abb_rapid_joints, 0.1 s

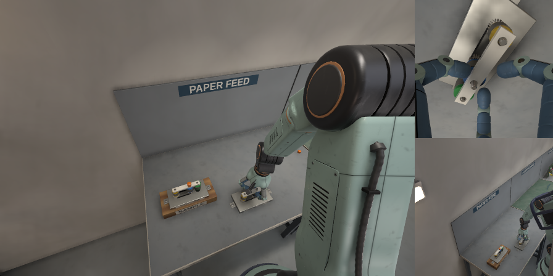R joints 18 20 132 7 22 -28, 341 -110 928, 3 1 -100, 100 7 3, 35, tips 0 -26 132, 22 13 132, -22 13 132. Torso joints 311. Base. Camera 50 187 1571, 71 -20 -67, -27 -96 0
MoveAbsJ [18.0,20.3,132.0,6.6,21.5,-28.3], vmax, fine, tool0;
g_MoveTo 35.1;
Set_thumb [0.0,-25.9,132.3];
Set_index [22.3,12.8,132.3];
Set_middle [-21.7,12.6,132.2];
Set_torso [311.5];
Set_base [0.0,0.0,0.0];

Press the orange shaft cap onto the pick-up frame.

MoveAbsJ [18.2,15.6,131.4,5.4,26.8,-27.1], vmax, fine, tool0;
g_MoveTo 30.7;
Set_thumb [0.0,-23.7,132.2];
Set_index [20.2,11.6,132.7];
Set_middle [-20.0,11.6,132.4];
Set_base [-0.1,-0.1,0.0];
